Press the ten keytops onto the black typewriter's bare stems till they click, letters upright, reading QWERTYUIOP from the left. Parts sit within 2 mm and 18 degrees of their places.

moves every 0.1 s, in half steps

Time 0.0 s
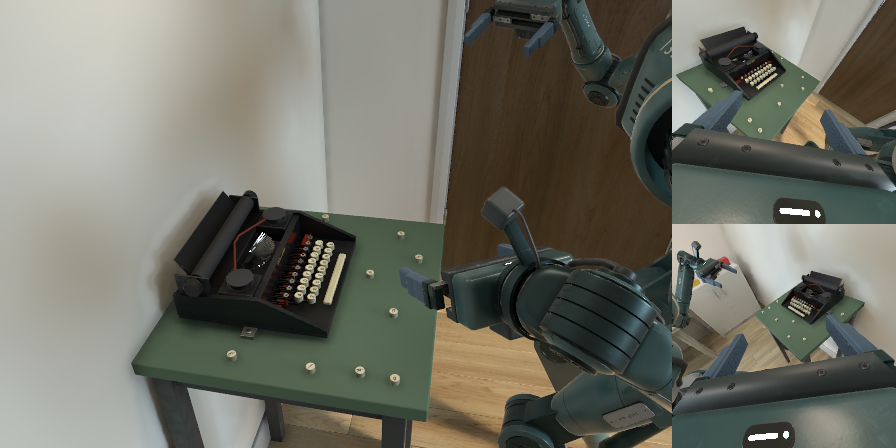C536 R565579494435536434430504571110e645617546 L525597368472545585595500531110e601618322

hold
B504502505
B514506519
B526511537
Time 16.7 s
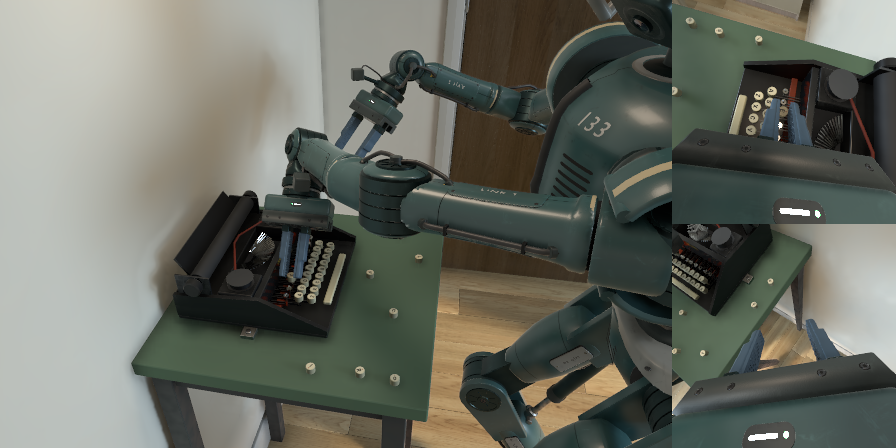C536 R498638508442573463446500584059e599626529 L472648421486573433402500520013e511591392

hold
hold
L500508497500500500500
hold
hold
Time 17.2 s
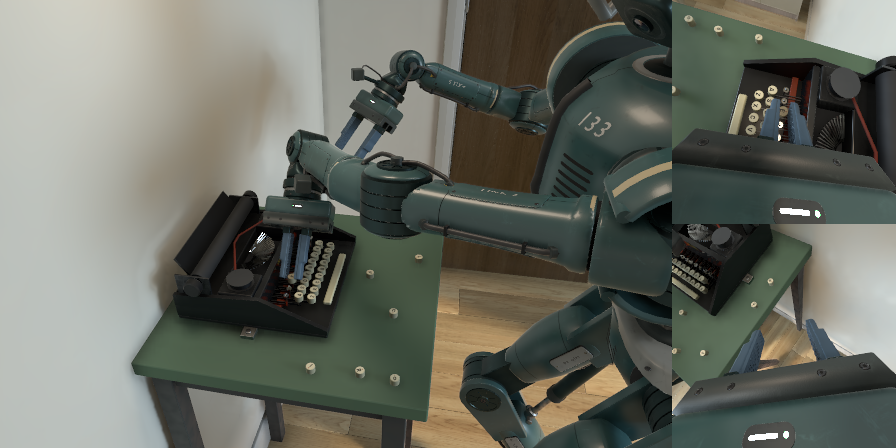C536 R498638508442573463446500584059e599626529 L472649421486572432402499520013e511592392

L498504499
L498500499501500498510
L498500499500500500509
hold
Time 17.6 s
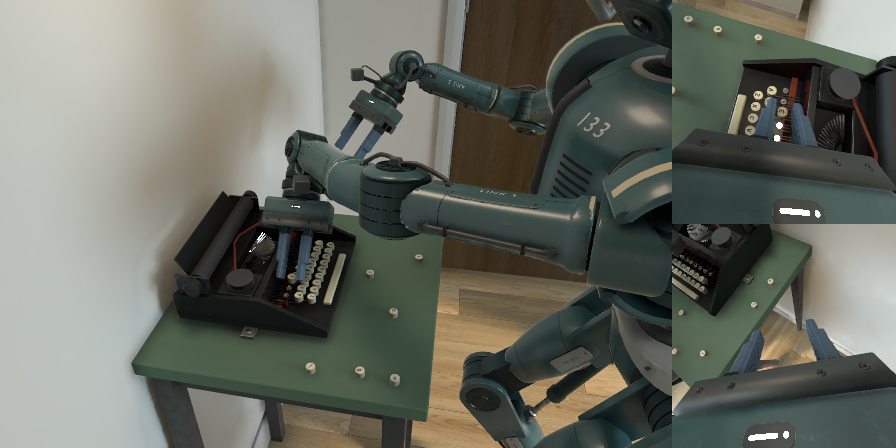C536 R498639508442573463446500584059e599626529 L472649421486572432402500520022e511592392

hold
hold
hold
L500474500
L501452498502504497505
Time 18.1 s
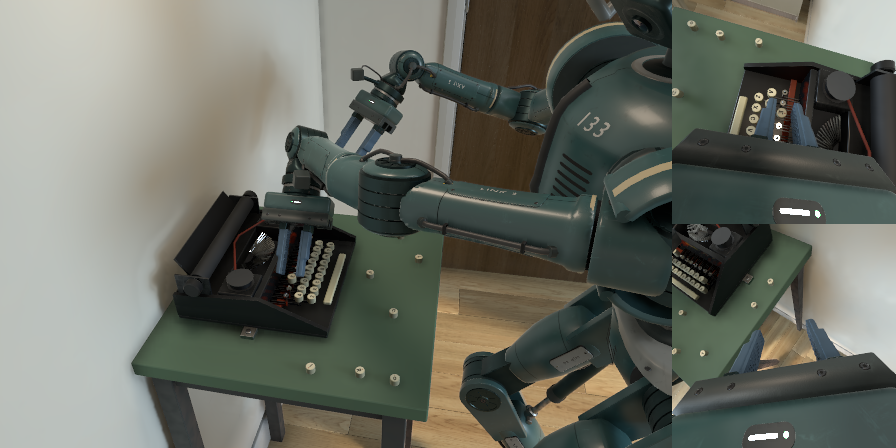C536 R498638508442573463446500584059e599626529 L472647421486572432402500520022e511590392

L506462489511522483500e472444452
Re498502499 L514488476519542469500e463428422
L520502465524556463500e465428403
L525508461528568458500
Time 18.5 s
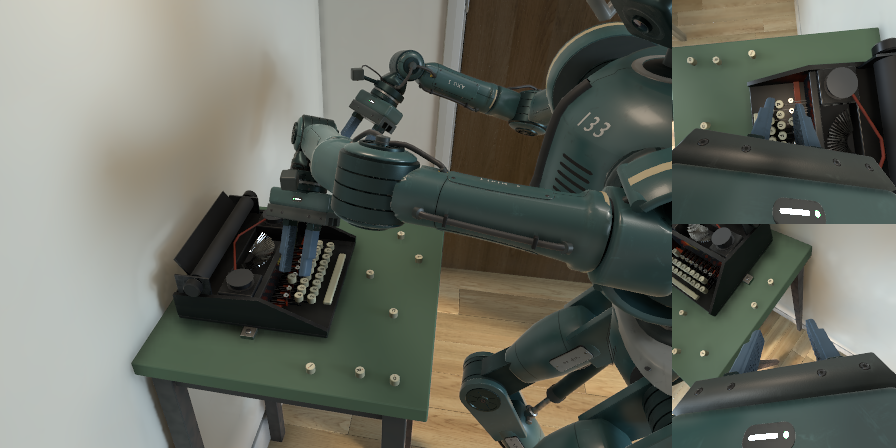C536 R498638508442573463446500584059e599626529 L475642415483585450416515553027e504577377

L530512460531576461500
L531512458532582466500
L531510458531586474500e500508359
L530510460531588481500e511518363
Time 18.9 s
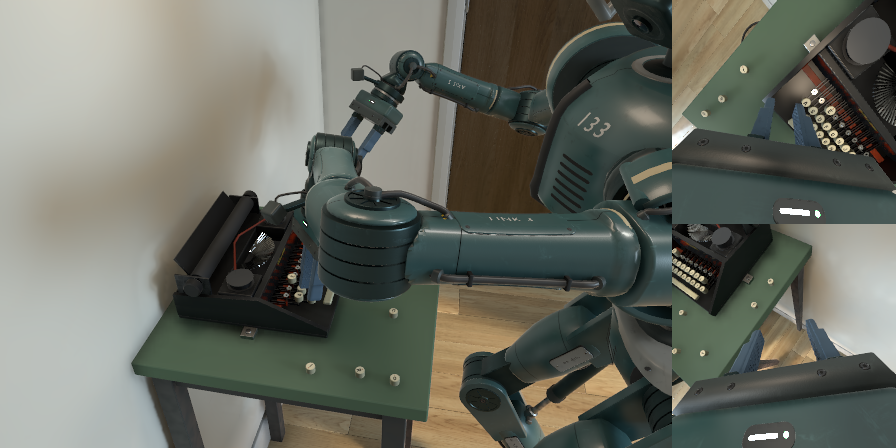C536 R498638508442573463446500584059e599626529 L481644407482596479460513591027e500574347

L530510460530588488500
L531510458529588495500
L531508458530590504500
L532508459531588509500
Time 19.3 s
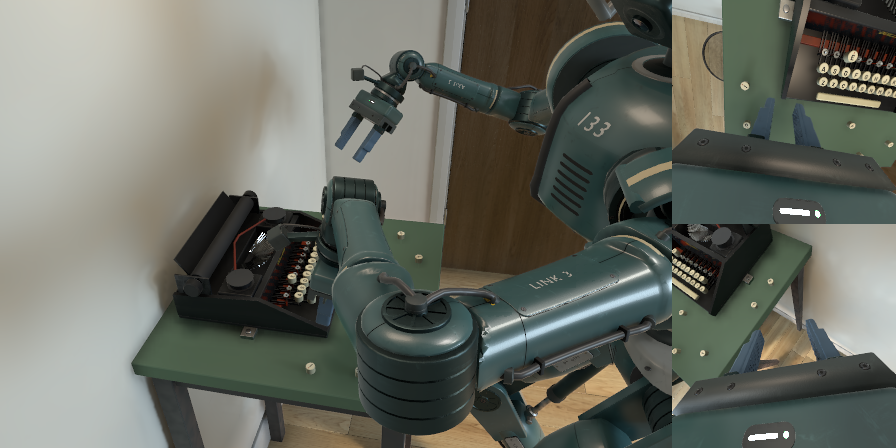C536 R498638508442573463446500584059e599626529 L489646397483597518534489593027e508579318

L532508459530586516500
L530508460530584524500
L528508461529578528500
L525506466528568530500
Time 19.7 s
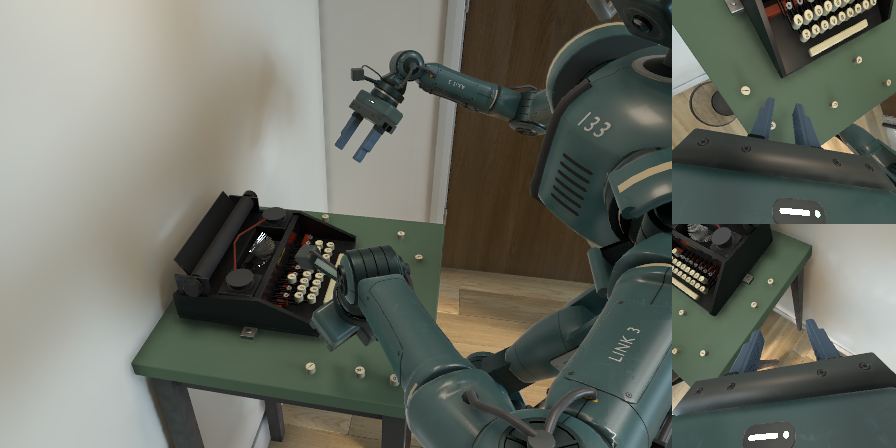C536 R498638508442573463446500584059e599626529 L495648389486586549583483554027e525585295

L522506469526560531500
L520508475524552531500
L516512480520544529500
L510512487515532522500
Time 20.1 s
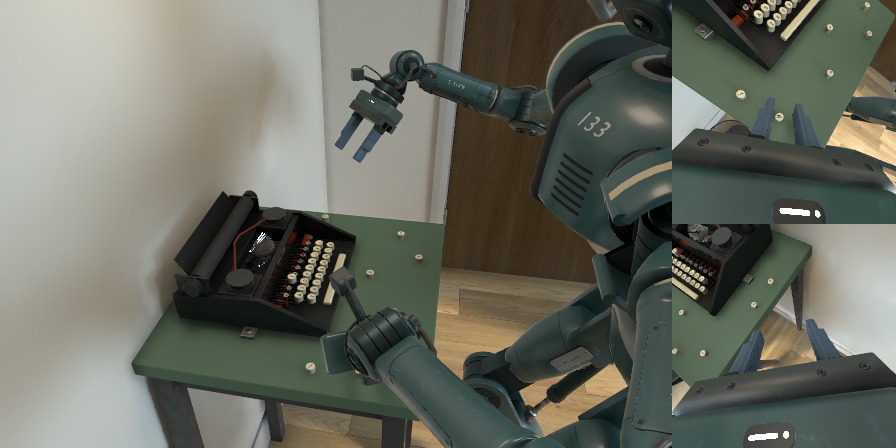C536 R498638508442573463446500584059e599626529 L499649383489573567598497519027e540587285

hold
hold
L500500500
hold
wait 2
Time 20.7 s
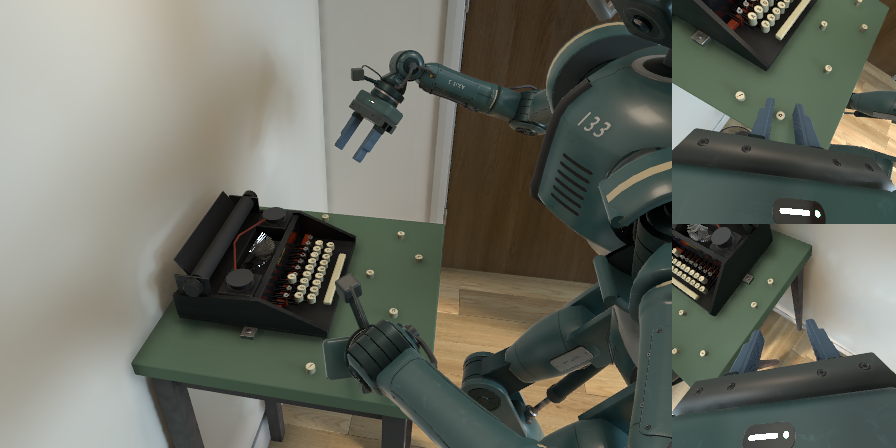C536 R498638508442573463446500584059e599626529 L499650383489572569599500516027e541588284

L500518500
L503534500
L503536500
L500528500e491504505
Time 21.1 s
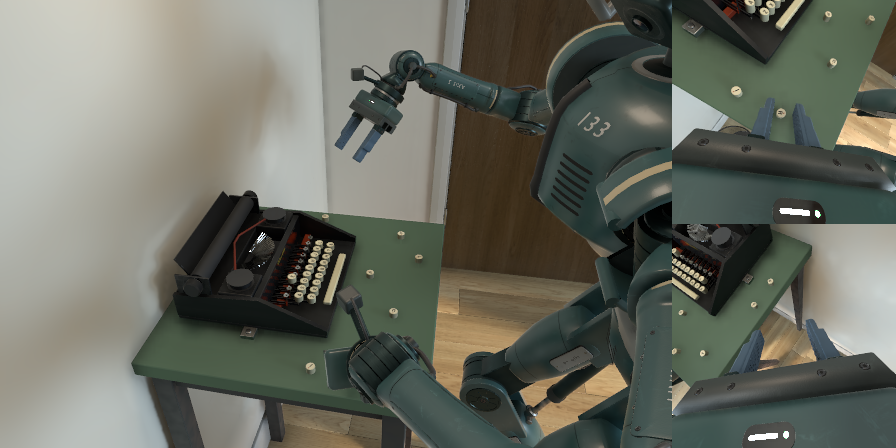C536 R498638508442573463446500584059e599626529 L499655383489572569599500516027e540589285

L500522500e493500502
L500514500e495502503
Le497498500
hold
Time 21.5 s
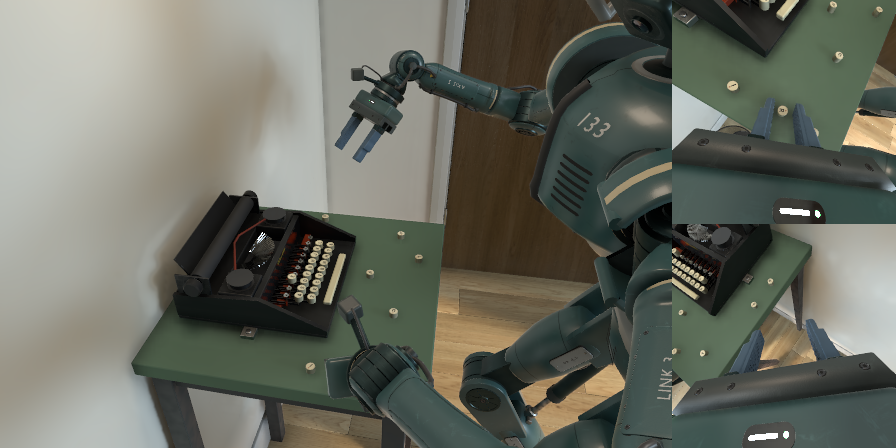C536 R498639508442573463446500584059e599626529 L499659383489572568599500516027e539589286

hold
L500500500500498500473
hold
L500500500500500500500
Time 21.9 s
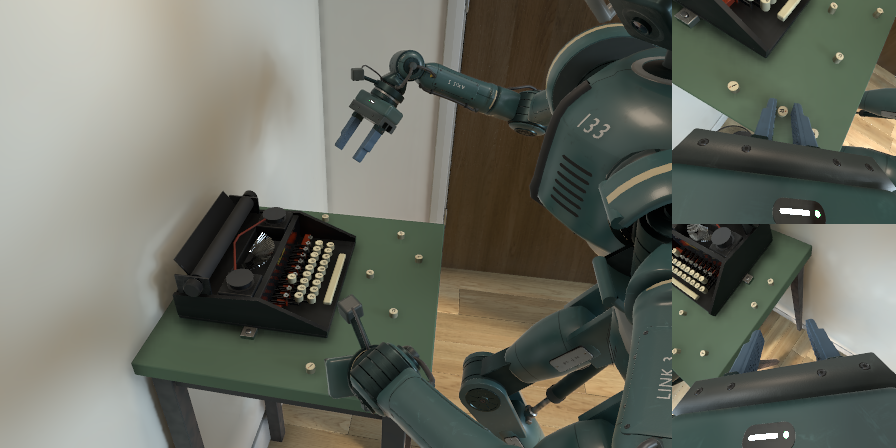C536 R498638508442573463446500584059e599626529 L499659383489572568599500517017e539589286

hold
hold
hold
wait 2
L495484506492484488500
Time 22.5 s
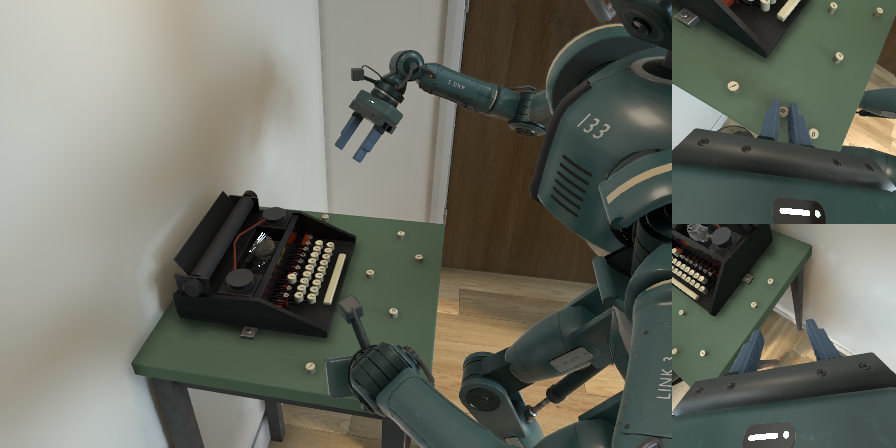C536 R498638508442573463446500584059e599626529 L499658383489573568598499518013e539589286

L489466514483466476500
L483468522478456473500
L479480527477450474500
L478484531477446474500
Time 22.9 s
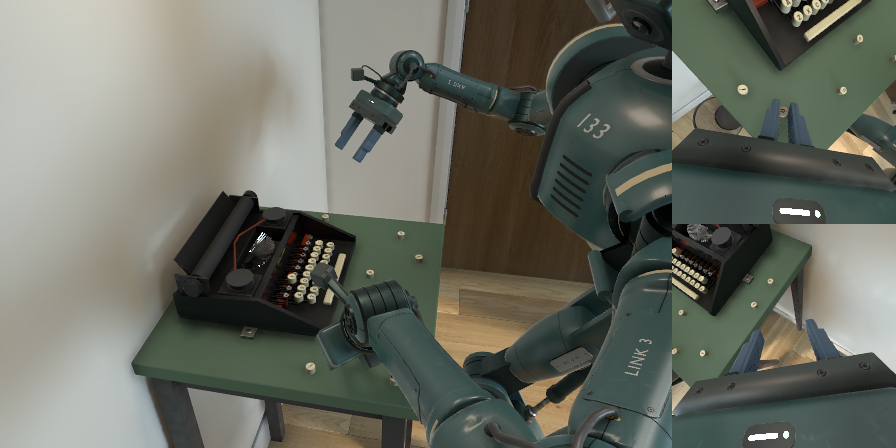C536 R498638508442573463446500584059e599626529 L496652388485585550585486550013e530586291

L476484537474434474500
L471486543471422475500
L467486548471414479500
L469486549471410485500
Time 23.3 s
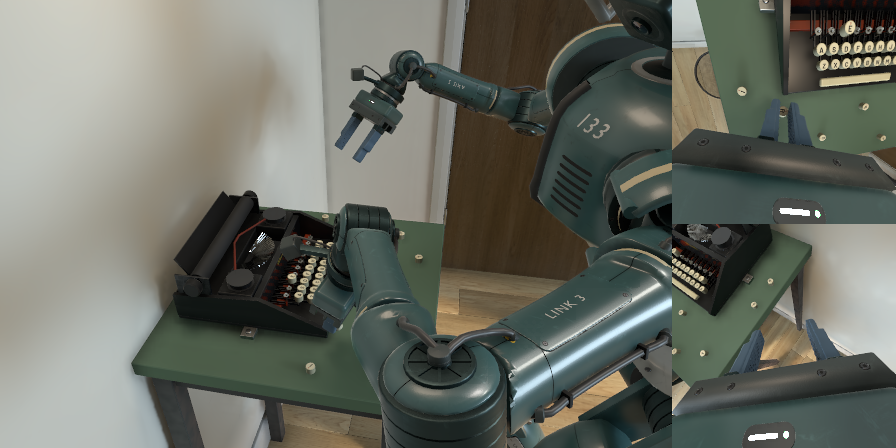C536 R498638508442573463446500584059e599626529 L489649398480596520540490591013e512584311

L470486548471410492500
L470486548473410499500
L471486549474410507500
L471486549472412513500
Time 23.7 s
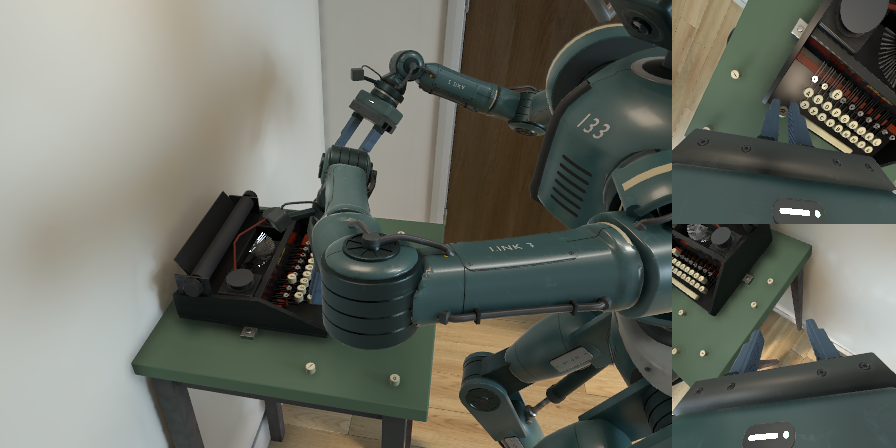C536 R498638508442573463446500584059e599626529 L483646409478596484474510596013e501581340

L470486550473414522500
L470486550473416527500e506492640
L471490549474422533500e522476645
L473490547475428539500e536488641
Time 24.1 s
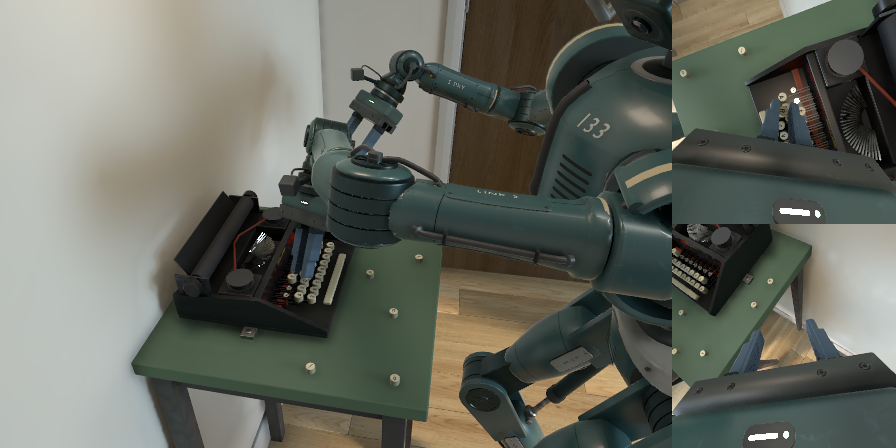C536 R498638508442573463446500584059e599626529 L476644419479585451421515560013e502579372

L476496543477438538500e544516624
L482506532482452532500
L489510517489470524500
L495508506493484515500
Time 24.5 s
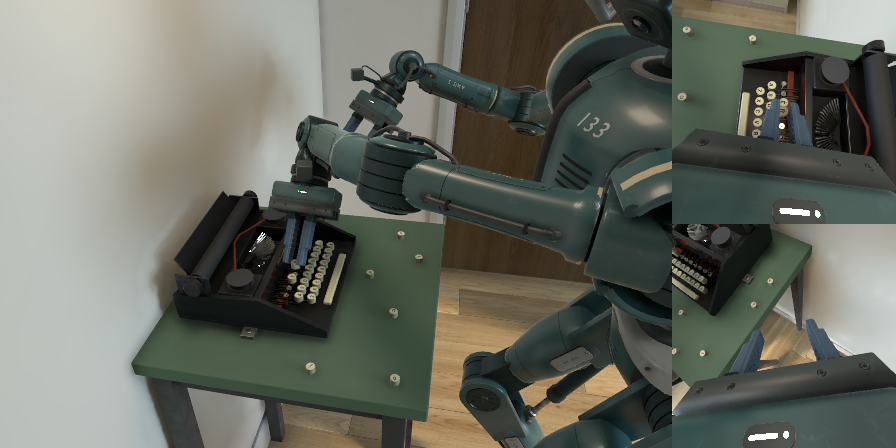C536 R498639508442573463446500584059e599626529 L473645425480573435405501531013e511584393

hold
L500502500499498502500
hold
hold
hold
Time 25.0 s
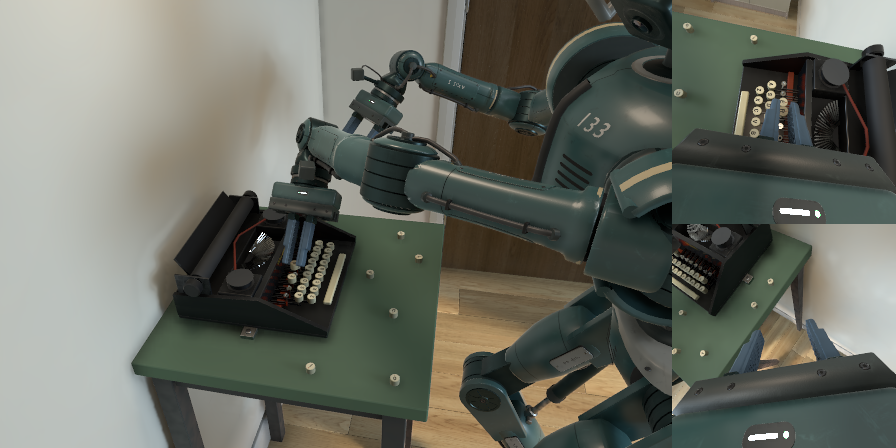C536 R498638508442573463446500584059e599626529 L473645425480572434404500529013e512585395

L500508500
L500516500
L499516502
L499512502
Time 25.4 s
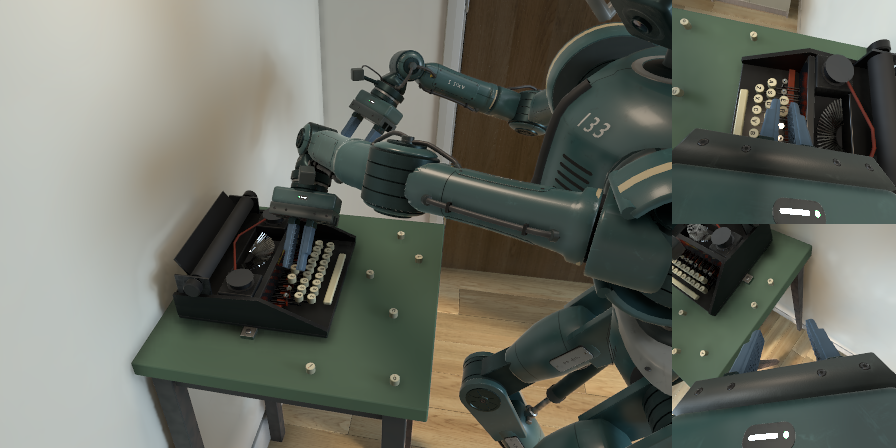C536 R498638508442573463446500584059e599626529 L473647425480572434404500529013e513586396

L500512500
L501512498
L501510498
L501510498501500498500
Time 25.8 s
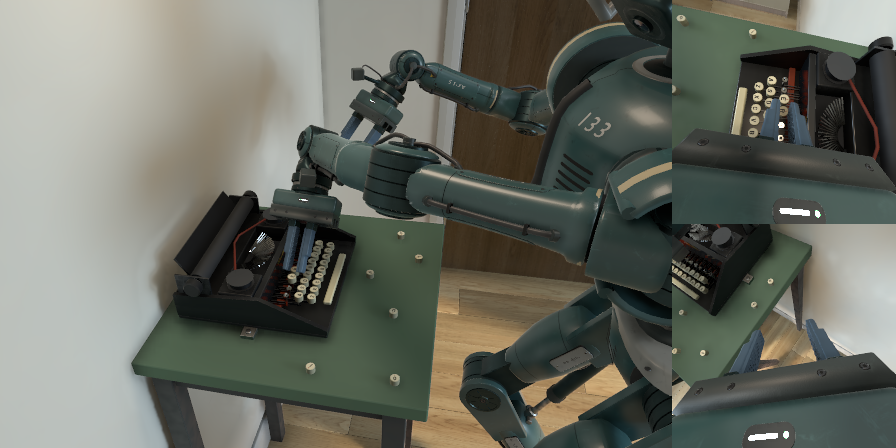C536 R498638508442573463446500584059e599626529 L473648425479572434404499529013e513587396

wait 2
L501512498
L501516498
L501520498
L502522497
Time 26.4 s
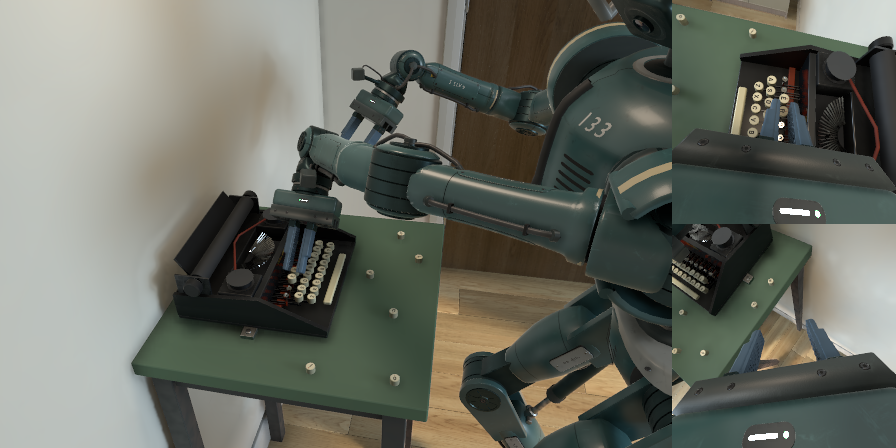C536 R498638508442573463446500584059e599626529 L473649425479572433404499529013e513588396

L502522497
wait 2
L501512498
L501504498502500497510
L500500500502500497509
